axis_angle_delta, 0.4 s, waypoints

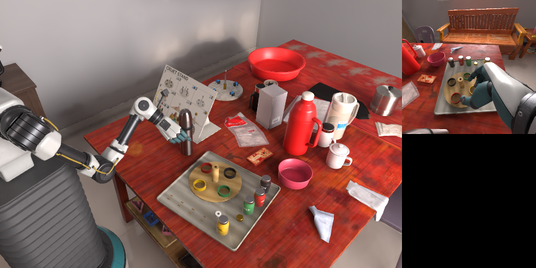R 519 -414 256, 59 -21 -78, -35 -94 0, 27, tips 15 18 124, 15 76 125, 7 43 74, -10 40 66, -22 39 60. Base. Camera -270 -1085 1124, 62 46 -64, 60 -80 0

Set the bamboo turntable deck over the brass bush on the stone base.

position: -1.1 -5.8 -9.0; rotation: 0.05 0.15 0.99 5.1; gripper: 2.8; thumb: 0.0 -0.1 0.0; index: 0.0 0.0 -0.1; middle: 0.0 0.0 0.0; ring: 0.0 0.0 0.0; little: 0.0 0.0 0.0
base: 0.0 0.0 0.0
